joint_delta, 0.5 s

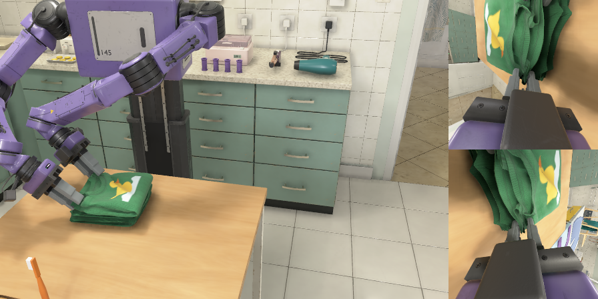R joints 42 36 119 86 -65 -71 -131, 496 -41 861, -7 72 -69, 3 69 72, 19. L joints 76 -22 62 67 -45 -143 144, 362 -41 861, 15 71 -69, -3 -70 -72, 19. Torso joints 813. Base. Camera 1303 491 1504, -86 -14 -49, -15 99 -2

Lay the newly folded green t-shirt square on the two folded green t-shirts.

R499471503488481499513501 L508533498544494506507501 B500500500
